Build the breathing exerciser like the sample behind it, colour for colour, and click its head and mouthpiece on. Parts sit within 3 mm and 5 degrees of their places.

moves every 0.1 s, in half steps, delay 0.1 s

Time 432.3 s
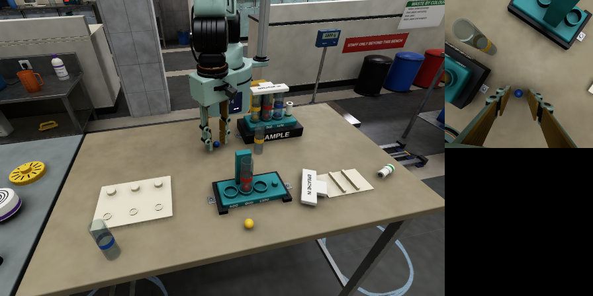C538 R492618418500600500420500440044e496425464

hold
hold
hold
R500500500500500500497
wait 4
R500480500
R502456496500498500500
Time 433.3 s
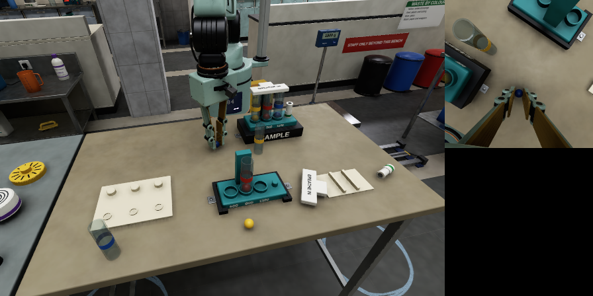C538 R492618418500600500420500440022e496425464

R507430488500492500500
R516416473500484500500
R526410456500474500500
R533414442500468500500
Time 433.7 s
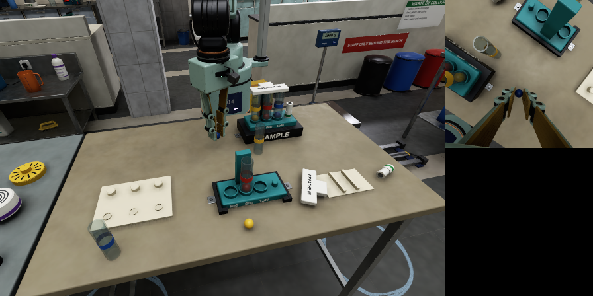C538 R494605415500600500424500435022e498418474

R540428428502466500500
R546436421502464500500
R547448417500462498500
R549456417500462498500
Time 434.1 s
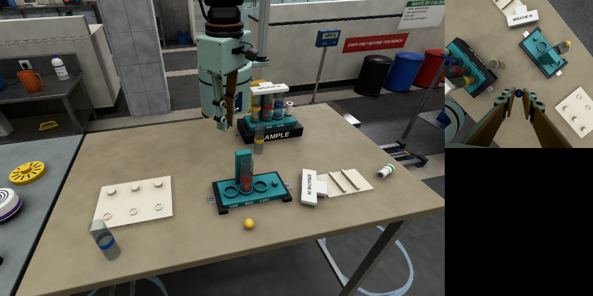C538 R502588401499600500442500418022e503415479

R549464415498462498500
R549470413498460498500
R547476415498462498500
R547484417498462498500
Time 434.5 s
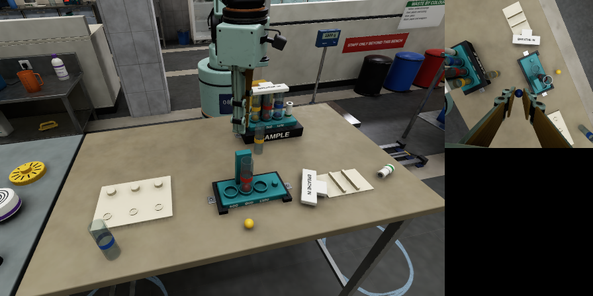C538 R512580384499600501468501405022e508419473

R544494425498462498500
R538504432496464498500
R529516450496472498500
R518526469496480498500
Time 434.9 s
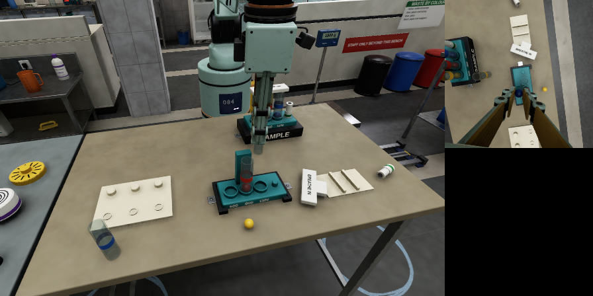C538 R521578368499600502495501400022e512426464

R507548486
R502570496
R500586500
R498586500
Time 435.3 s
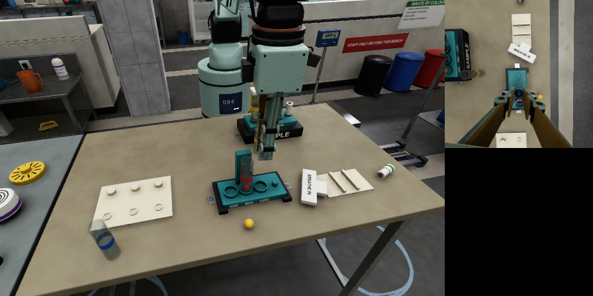C538 R524587364500600501504501400022e514431457

R498568502
R500544500
R500520500
hold
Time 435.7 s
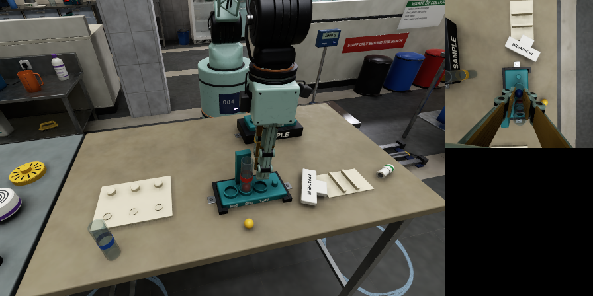C538 R523602364500600500503500400022e514437450

hold
hold
R502516500
R502530500
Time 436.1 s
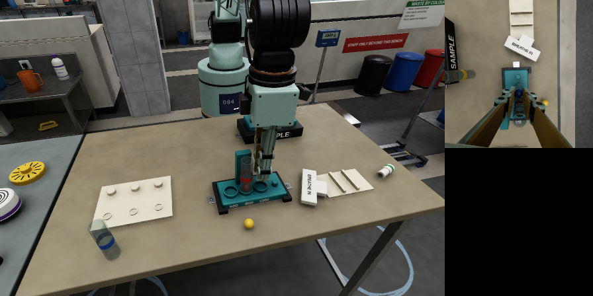C538 R523603364500600500503500400022e514437450

R502538500
R500534500
R500526500
R500518500500498500510
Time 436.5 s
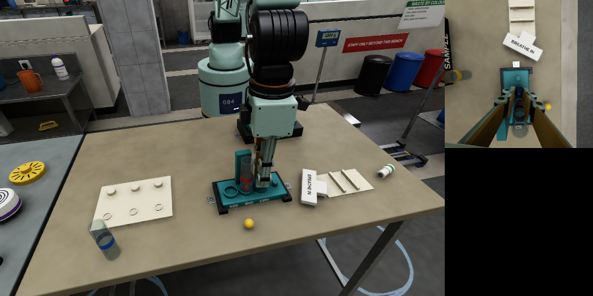C538 R524609364500600500503500400022e515441447

R500506500
R500502498500500500500
hold
hold
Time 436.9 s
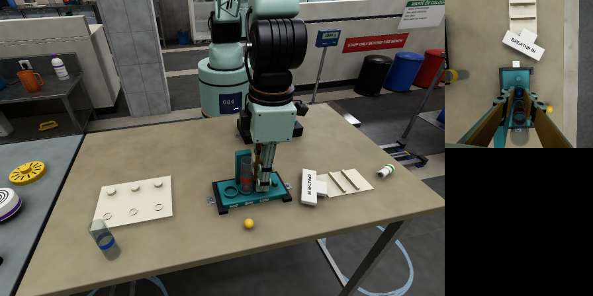C538 R524612364500600500504500400032e515442445

hold
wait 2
R500480500500500500527
R500454500
R500424502
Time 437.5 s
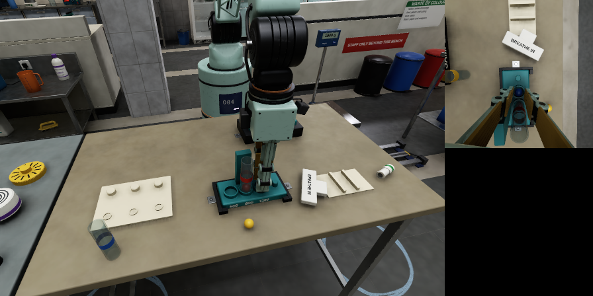C538 R524609364500600500504500400033e515442446

R500410500
R500404500
R498408498
R488422493502498500500
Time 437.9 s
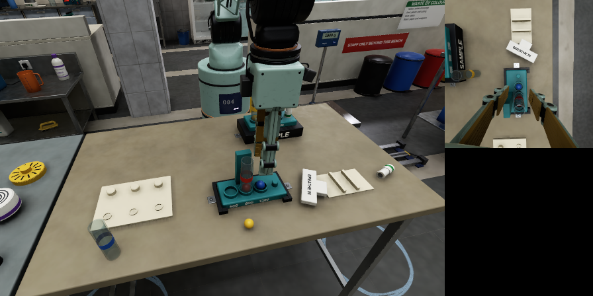C538 R524590364500600499504499400060e514433455

R471440486502494500500
R442458471502490500500
R418468461502488500500
R403478452500488500500
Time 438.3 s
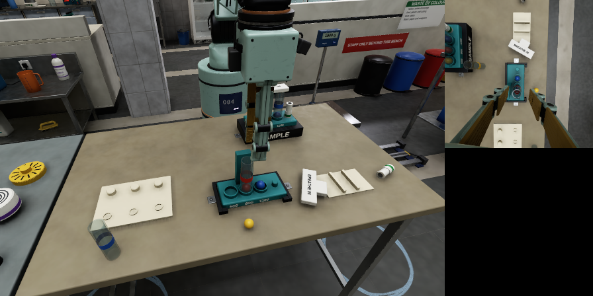C538 R515577360500600500509500400060e510429459

R399486450500486500500
R397494450500486502500
R397496450498488502500
R399500450498488502500
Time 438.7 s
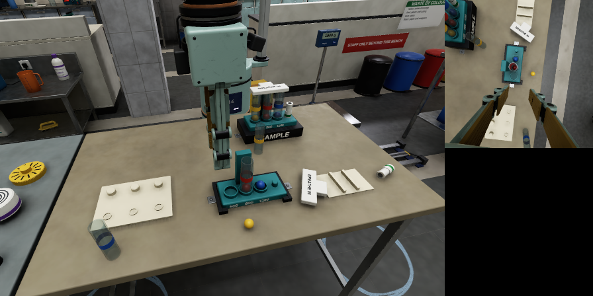C538 R494574349501600501519501402060e499434454

R397502450498488502500
R397508450498486502500
R397508450498486502500
R399512450498488504500
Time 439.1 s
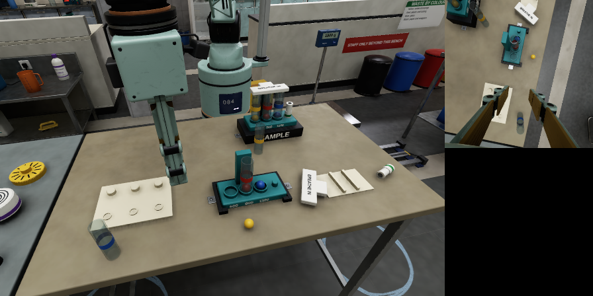C538 R472574339502600501529501404060e488441446

R399516450498488504500
R401518452496486502500
R401522452496486502500
R409530455496488502500
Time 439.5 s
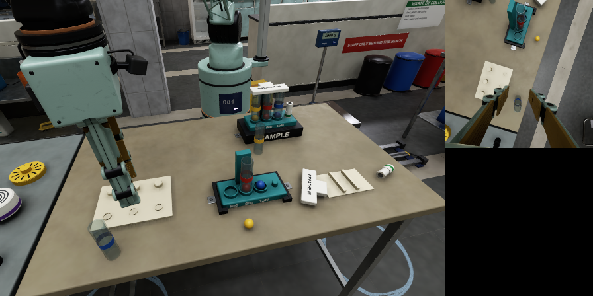C538 R451577328501600501538501408060e476453438

R419534459496488502500
R444534473498490504500
R469530484498494504500
R490518493
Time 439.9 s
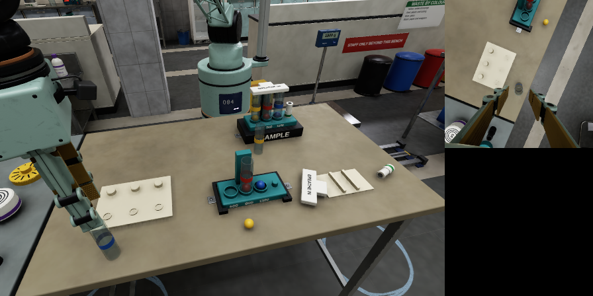C538 R436584321501600501545501411060e466466430

R496508498
hold
hold
hold
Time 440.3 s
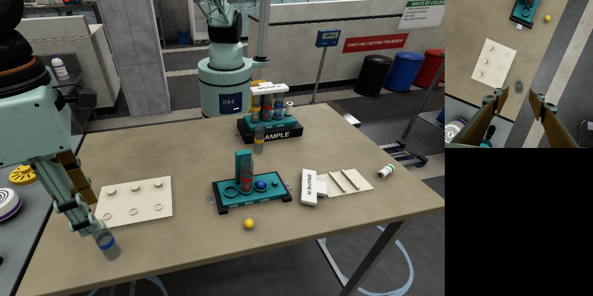C538 R436585321500600501546500411060e466467429

hold
R500518500
R498538500
R498558500
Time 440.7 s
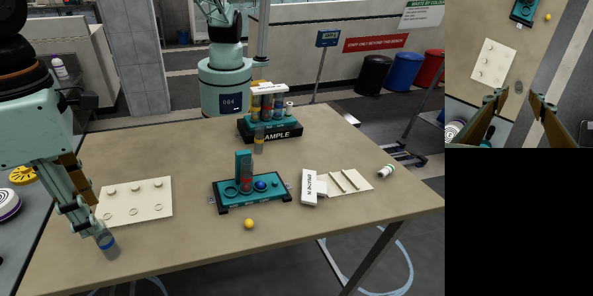C538 R436587321500600500546500411060e466467429

R500566500
R500568500
R500566498
R500552500
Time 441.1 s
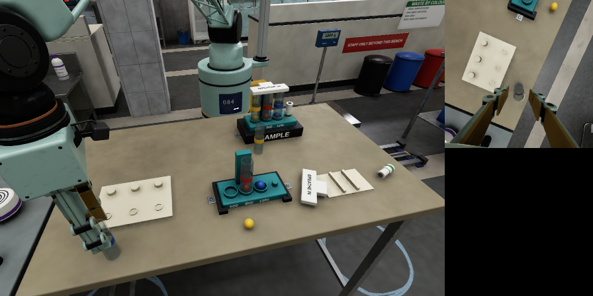C538 R435601321500600501546501411060e465473426

R500536500498500500500
R500516500
R500506500
hold
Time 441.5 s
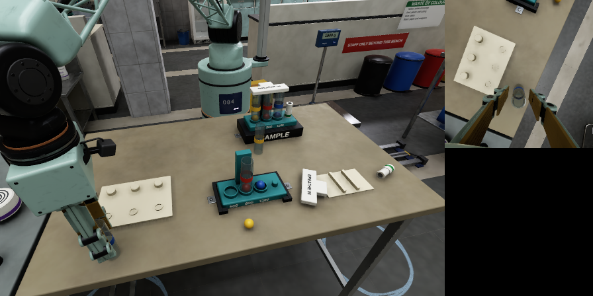C538 R435608321500600500546500411060e465476425

R500498500500500500467
R500500500
hold
hold
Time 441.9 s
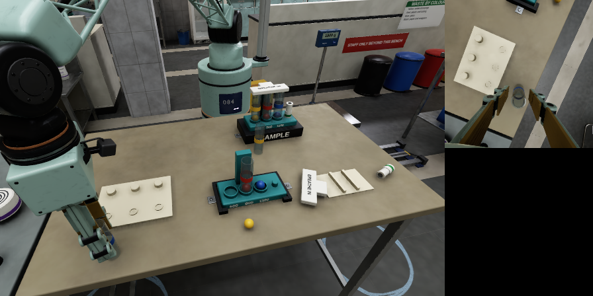C538 R435608321500600500546500411054e465476425

hold
hold
hold
hold
R500478500500500500494
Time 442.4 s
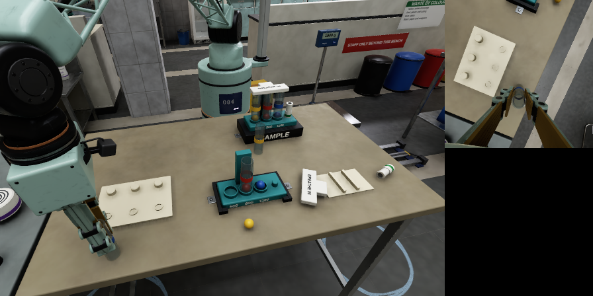C538 R435608321500600500546500411030e465476425

R502454502
R510424505500502500500
R523410509500504500500
R541404520502508500500
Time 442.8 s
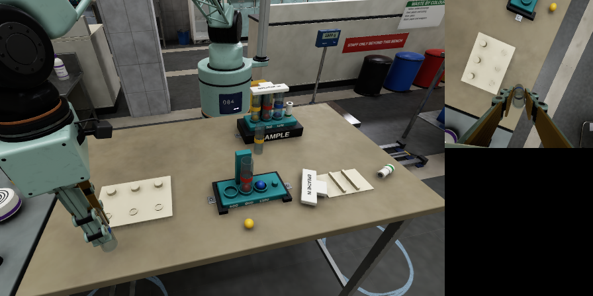C538 R437597321500600499545499411030e466471427

R558410529502510500500
R572422536502512500500
R580432539502514500500
R589442543504514498500
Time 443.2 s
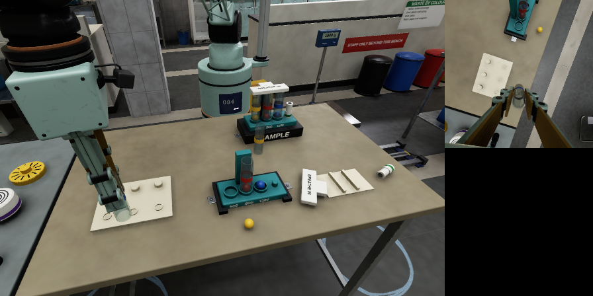C538 R450579328499600498537499407030e473456436

R593452545504514498500
R595462547504514498500
R599468548504514498500
R601474548504514498500
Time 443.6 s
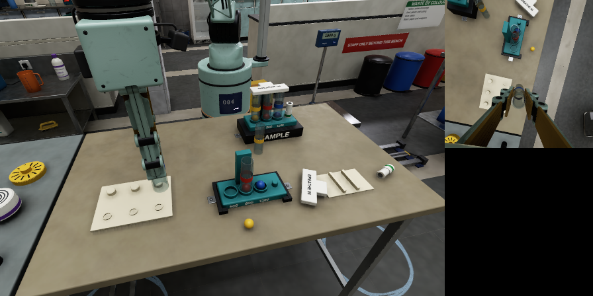C538 R469569337499600499527499404030e485442446

R601480548504514498500
R601488550504516498500
R603494550502516498500
R603500550502516498500
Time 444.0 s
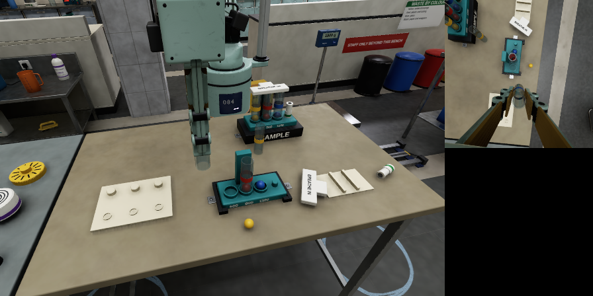C538 R491565348499600499516499401030e496433455

R603506550502516498500
R601518548504516496500
R597528546504516496500
R580542539502514498500
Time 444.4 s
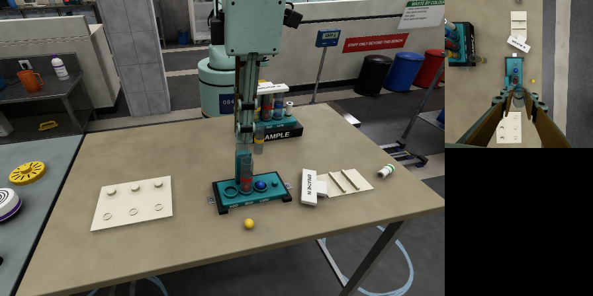C538 R512567358499600499504499400030e507427462

R562556530502512498500
R535574516
R512588505
R500594500
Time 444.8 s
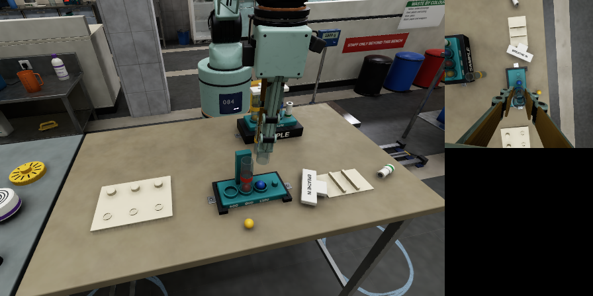C538 R524580364499600500497500400030e514428461

R498590500
R500570500
R500546500498502500500
R500520502
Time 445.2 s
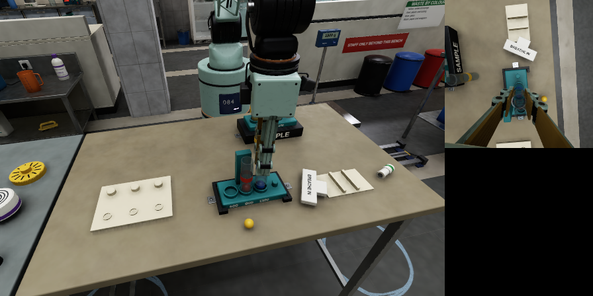C538 R523598364500600501497501400030e514435452

hold
hold
hold
hold
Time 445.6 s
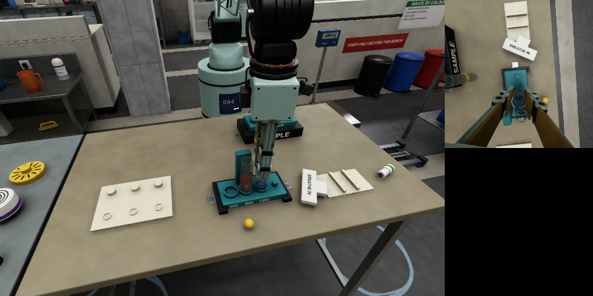C538 R523599364500600500497500400030e514436452

R500502500
R500504500
R500506500
R500504500
R500504500
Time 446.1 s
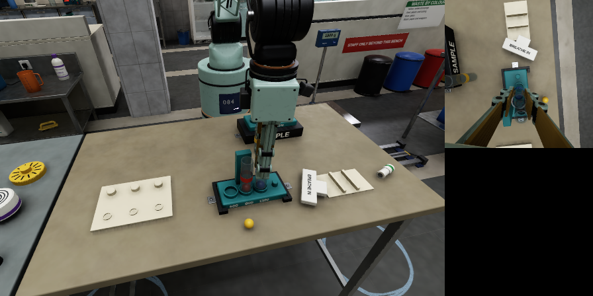C538 R523600364500600500497500400030e514436451

hold
R500502500
hold
hold
R500504500
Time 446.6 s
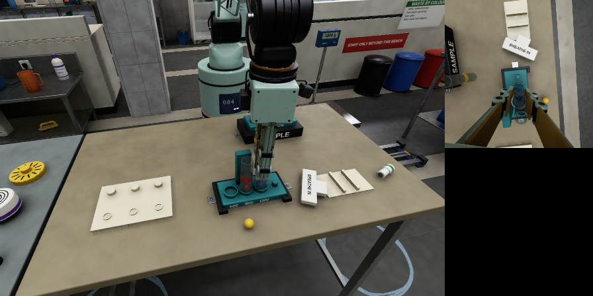C538 R523600364500600500497500400030e514437451

R500508500
R500510500
R500508500
hold
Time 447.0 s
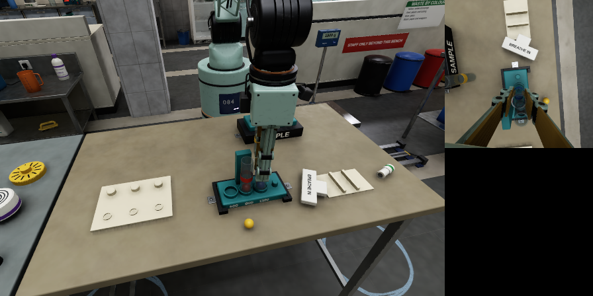C538 R523602364500600500497500400030e514437450

R500504498500500500511
hold
R500500500
hold
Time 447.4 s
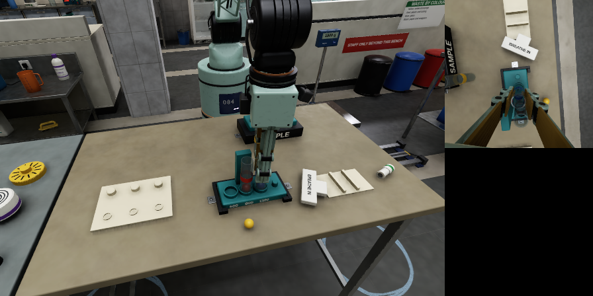C538 R523603364500600500497500400038e514438450

hold
hold
hold
R500480500
R500458500
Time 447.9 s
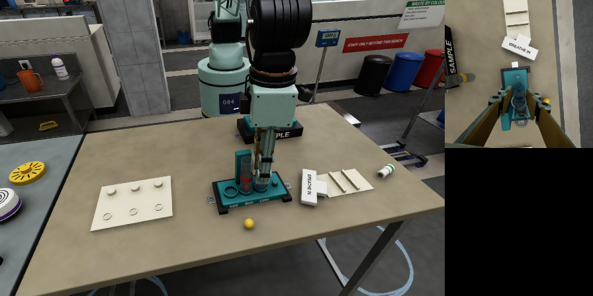C538 R523602364500600500497500400042e514438450

R500428500
R500414498500498500510
R495412488500496500500
R490426473502492500500
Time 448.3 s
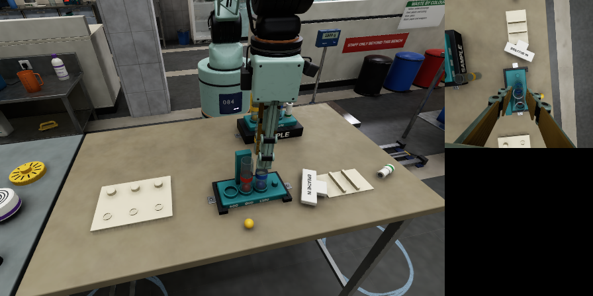C538 R523587364500600499498499400042e514432456

R479454443502486500500
R469480422502480500500
R465510408500478500500
R467536408500478500500
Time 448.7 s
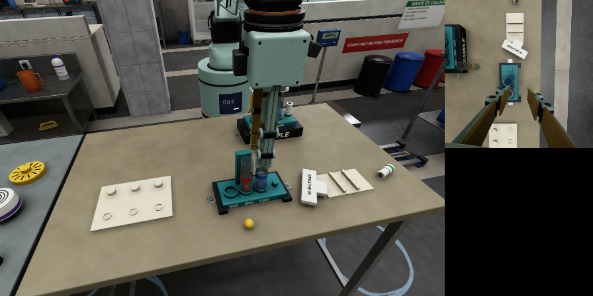C538 R518577351500600501509501400052e511433455

R474558429498482500500
R481574453498486500500
R491582479
R497586490
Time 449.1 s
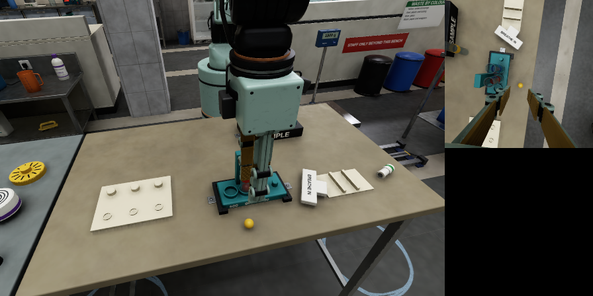C538 R514589338500600502521502402052e508447440

R500570500
R500546500
R500522502
R500508500
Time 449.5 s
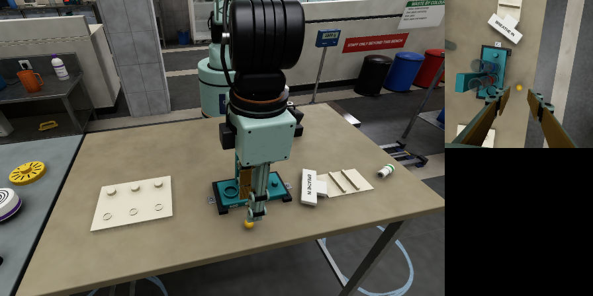C538 R513603337500600501521501402052e509453435

hold
hold
R502518500
R502538500
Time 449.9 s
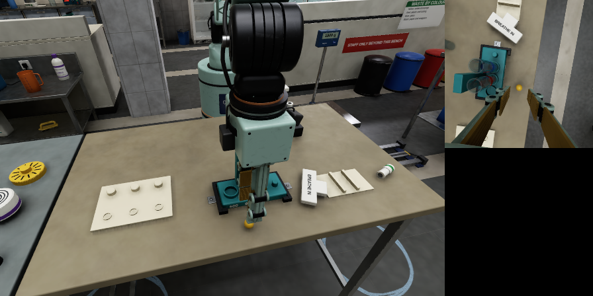C538 R513603337500600500521500402052e509453435

R500558498
R500562500
R500552500
R500536500
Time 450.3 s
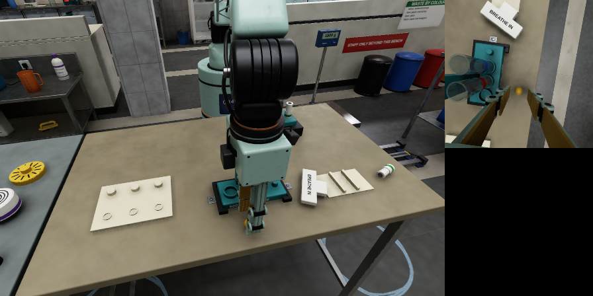C538 R514615337500600501521501402052e509458431

R500516500
hold
R500500500
R500500500498500500469
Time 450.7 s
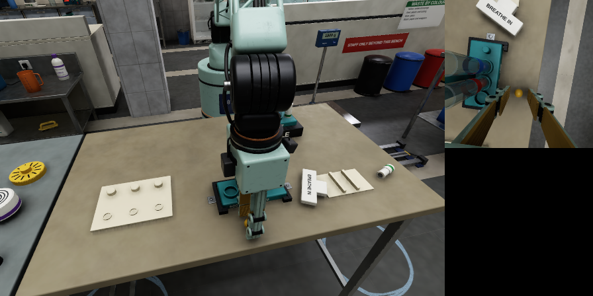C538 R514618337500600501521501402052e509461429

hold
hold
hold
hold
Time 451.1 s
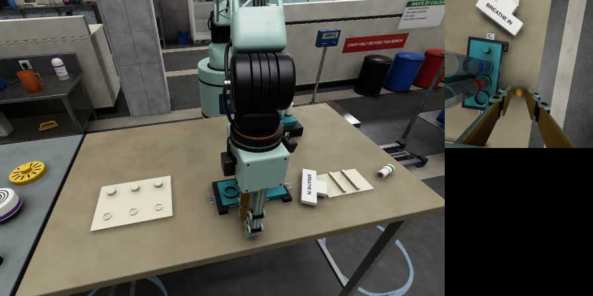C538 R514618337500600500521500402033e509460430

hold
hold
hold
R500482500500500500497
R500460500
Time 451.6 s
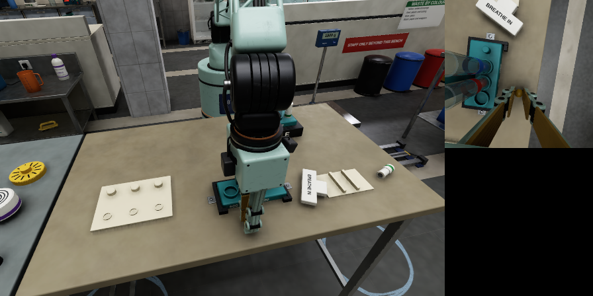C538 R514618337500600500521500402023e509460430

R500432500
R500418500
R500404500
R498402504
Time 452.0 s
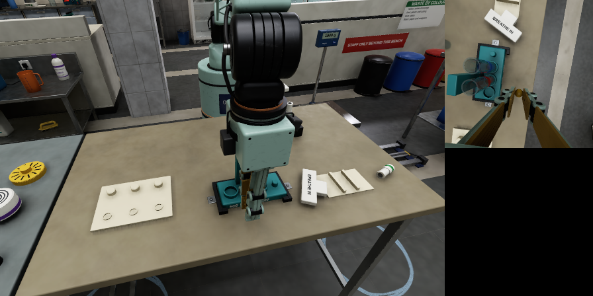C538 R514603337500600499521499402022e509454435

R493410514502496500500
R486422529502492500500
R475442552502488500500
R466464570502486500500
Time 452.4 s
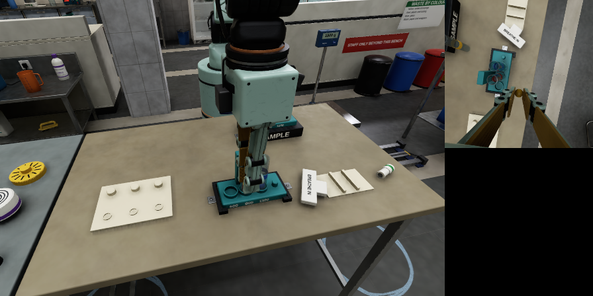C538 R512585341500600499525499403022e508443444

R462494578502484500500
R464520574502484500500
R475542554504488500500
R486554531504492502500
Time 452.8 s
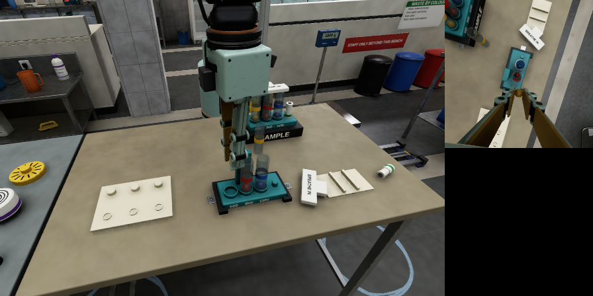C538 R504585357501600498536498407022e504433455

R495568510
R498572504
R498558500
R500540500
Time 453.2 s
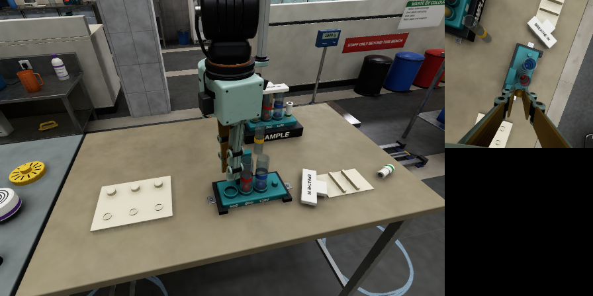C538 R503599360500600500538500407022e503437450

R500518500
hold
hold
hold
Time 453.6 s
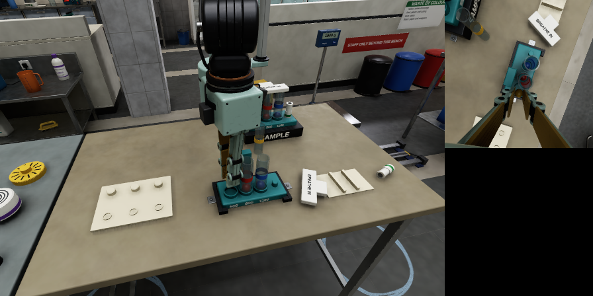C538 R503602360500600500538500407022e503439447

R502516500
R502530500
R502540498
R500534498
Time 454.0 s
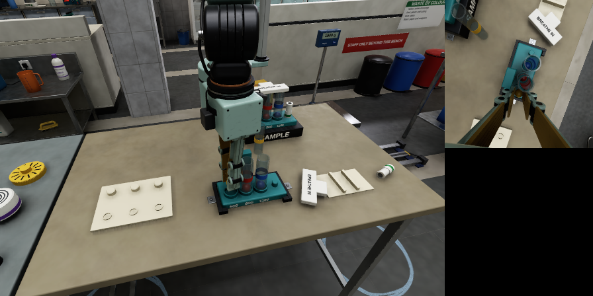C538 R503607359500600500538500407022e503441446

R500526500
R500518502500500500510
R500508500
hold
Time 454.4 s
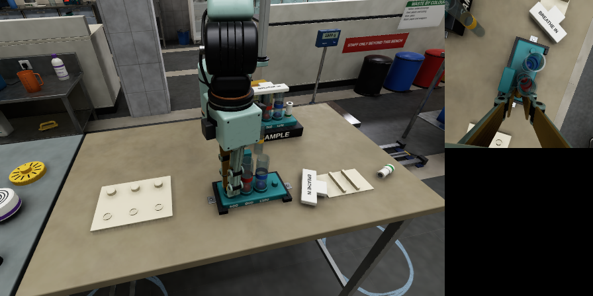C538 R503612360500600501538501407024e503444443

hold
hold
hold
R500480500500500500527
R500458500
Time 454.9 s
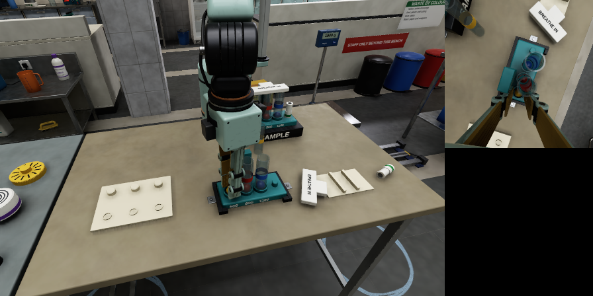C538 R503612359500600500538500407033e503444443

R500430502
R500416500
R500406500
R500410500
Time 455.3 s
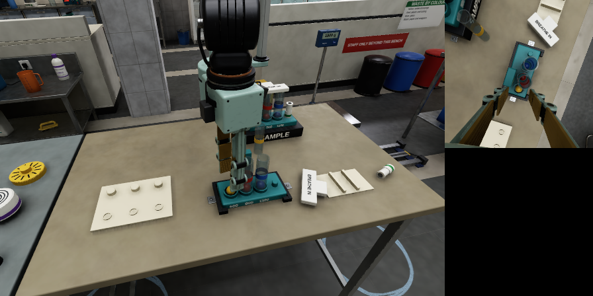C538 R503599360500600500538500407060e503437449

R502428506502496500500
R507446514502490500500
R518462533500480500500
R527470555500472500500
